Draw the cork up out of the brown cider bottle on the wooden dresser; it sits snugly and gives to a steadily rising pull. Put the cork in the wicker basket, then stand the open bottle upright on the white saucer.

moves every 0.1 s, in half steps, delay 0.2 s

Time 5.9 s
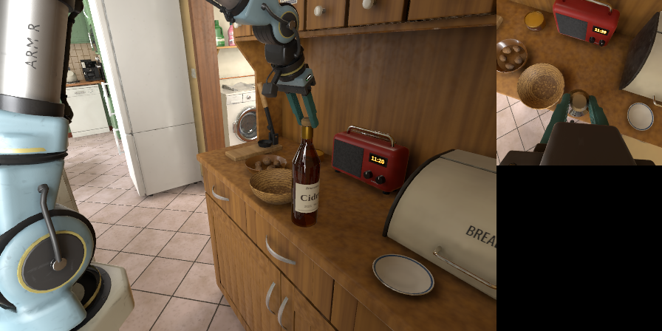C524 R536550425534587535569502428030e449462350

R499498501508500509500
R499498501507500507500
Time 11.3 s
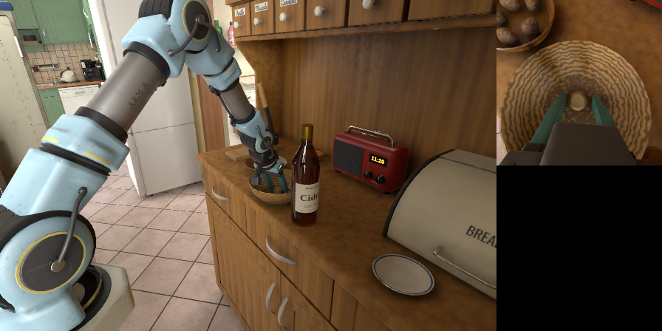C524 R521614463528586542583500445044e469490388

R502404493500506500503
R502394493499506501500
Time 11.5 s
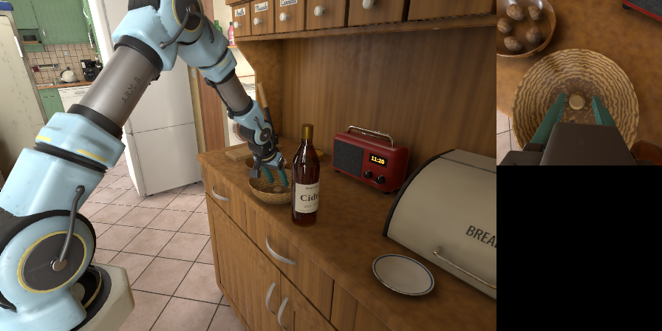C524 R521607463529586542582500443044e464485385

R502392493499506501503
R500392492500506500500
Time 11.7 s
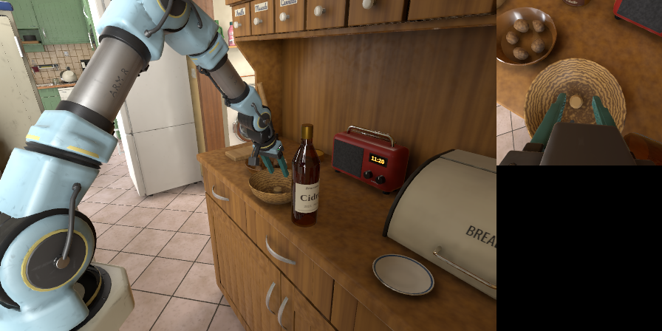C524 R521596462530586541581500441047e459480382

R502394490500506500500e453468472
R503392489499506499500e459472472
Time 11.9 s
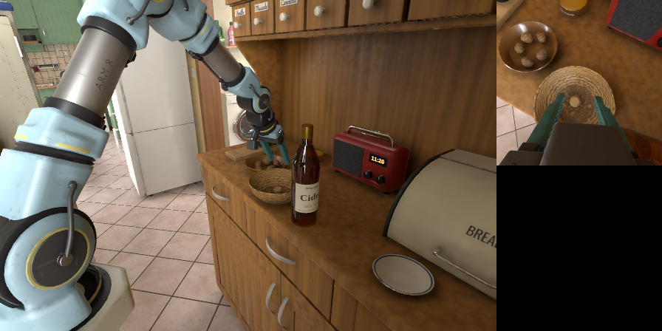C524 R521582462530586540579501439049e454476378

R504396483497506500504e468474467
R506396473499508501500
